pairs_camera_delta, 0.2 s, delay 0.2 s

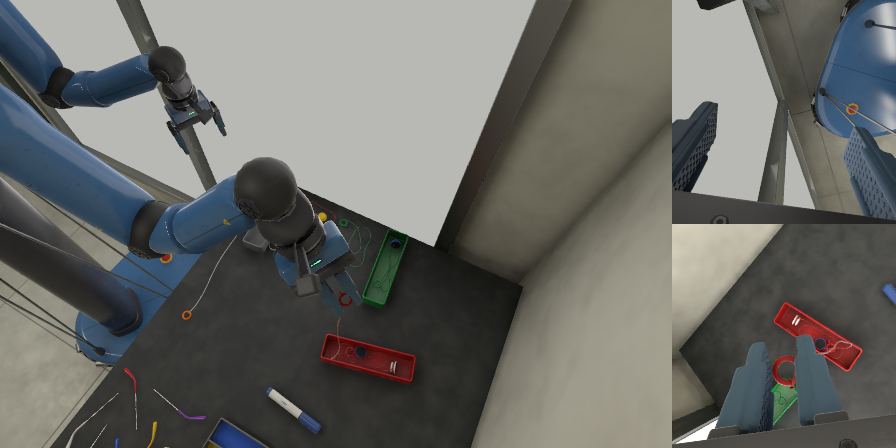R 14 114 623, 44 70 56, -85 53 0, 21. L -341 -220 1071, 8 53 85, -84 50 -24, 94. Camera 1750, -1 -52 -86

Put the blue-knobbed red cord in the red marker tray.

R: position x=+46 y=+48 z=+81 rotation rx=+5.4 ry=+2.9 rz=+2.9 grip=-9 | L: position x=+1 y=+0 z=+0
